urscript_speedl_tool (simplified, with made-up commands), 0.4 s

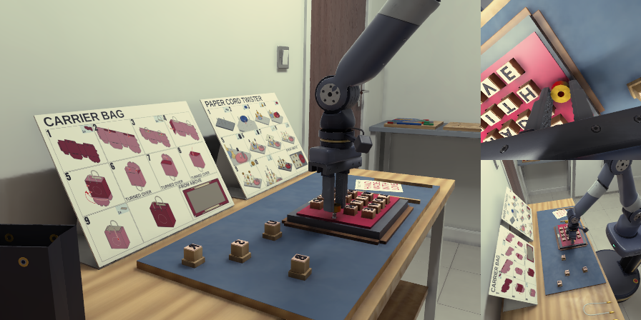R 189 265 822, 1 100 0, -78 0 -63, 26. Base. Camera 337, 0 20 98, 100 1 0

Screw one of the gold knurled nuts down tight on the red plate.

speedl(in_tool([0.000, 0.001, 0.022, 0.00, 0.00, 0.00]), a=5)
rq_move(255)
set_base([0.000, 0.000, 0.000])
